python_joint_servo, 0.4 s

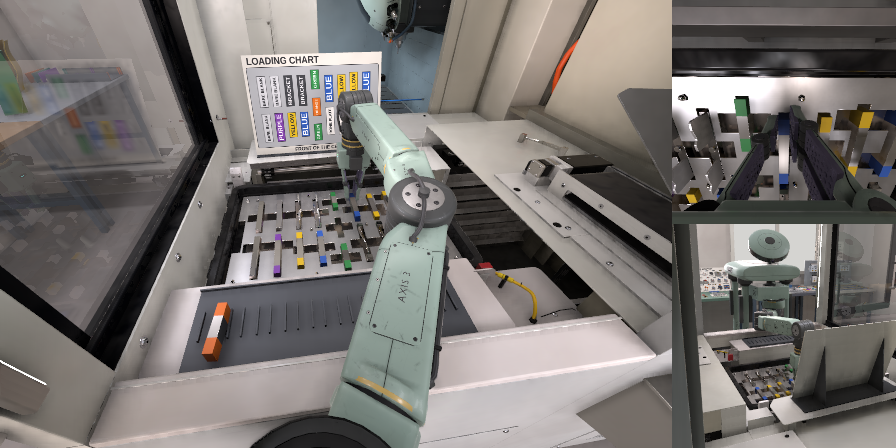R joints 35 99 -88 45 -85 97 10, 894 -148 86, 0 0 -100, 0 -100 0, 14. Torso joints 615. Base. Head -8 41. Camera 240 -11 541, 75 -10 -66, -14 -99 0
arm.servo_j([0.619, 1.730, -1.539, 0.791, -1.480, 1.701, 0.182])
arm.gripper.move(0.014)
torso.move(0.615)
base.move(0.000, 0.000, 0.000)
head.move(-0.137, 0.718)

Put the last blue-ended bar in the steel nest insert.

arm.servo_j([0.618, 1.720, -1.543, 0.790, -1.483, 1.694, 0.180])
arm.gripper.move(0.000)
